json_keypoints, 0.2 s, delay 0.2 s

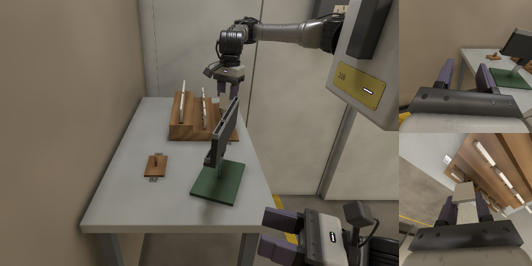R 402 -194 163, 0 0 -100, 79 -62 0, 39. L 400 367 143, 94 -35 1, -35 -94 0, 48. Base. Camera 523 624 474, -3 -87 -50, -100 2 2
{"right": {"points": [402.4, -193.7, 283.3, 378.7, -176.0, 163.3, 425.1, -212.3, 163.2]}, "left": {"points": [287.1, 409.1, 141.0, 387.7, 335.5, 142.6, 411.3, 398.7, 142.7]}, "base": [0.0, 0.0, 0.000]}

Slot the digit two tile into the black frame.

{"right": {"points": [430.1, -131.2, 306.8, 419.9, -131.0, 186.8, 439.9, -130.9, 186.8]}, "left": {"points": [287.2, 409.2, 141.1, 387.7, 335.5, 142.7, 411.4, 398.8, 142.8]}}
